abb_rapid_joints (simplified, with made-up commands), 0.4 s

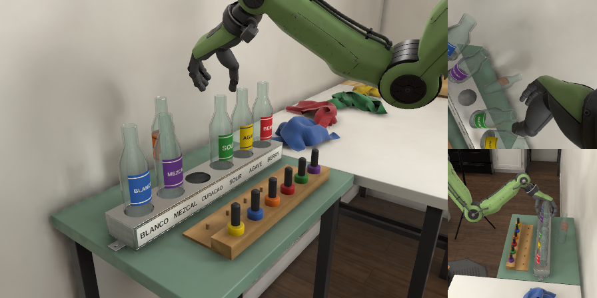R joints 22 21 102 -86 -7, 571 -354 1056, -2 -41 -91, 100 -4 0, 50, tips 15 15 124, 22 79 125, 3 80 126, -13 78 121. Torso joints 844. Base. Camera 330 396 1237, 27 -88 -38, -96 -29 -1
MoveAbsJ [22.4,21.4,101.9,-86.5,-7.3], v10, fine, tool0;
g_MoveTo 49.6;
Set_thumb [14.9,15.0,124.3];
Set_index [21.5,79.5,125.3];
Set_middle [3.3,79.6,125.6];
Set_ring [-12.6,78.1,121.5];
Set_torso [843.6];
Set_base [0.0,0.0,0.0];

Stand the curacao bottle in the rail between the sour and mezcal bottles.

MoveAbsJ [33.1,19.4,89.0,-88.6,11.2], v150, fine, tool0;
g_MoveTo 53.6;
Set_thumb [14.9,12.3,124.2];
Set_index [21.5,80.4,125.3];
Set_middle [4.3,81.6,125.6];
Set_ring [-12.6,81.8,121.4];
